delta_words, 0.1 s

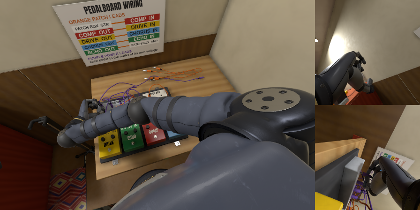R -270 590 366, 70 36 62, -65 -2 76, 0, tips 18 36 106, 19 56 108, 6 45 62, -11 44 55, -23 42 51. L -508 304 144, -51 50 70, 30 86 -41, 33, tips 15 -13 110, 15 -80 110, 7 -43 74, -10 -40 66, -21 -39 60. Base. Head -36 58. Camera 672, 0 85 53, 100 0 0

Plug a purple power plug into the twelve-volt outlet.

R left 1 down 1 near 3 tipaway 0 open 1t502513493i503487491m500499500r501500500l501500499 L right 0 open 1t500500500i499499500m500500500r500500499l500500500 B500500500 E501500
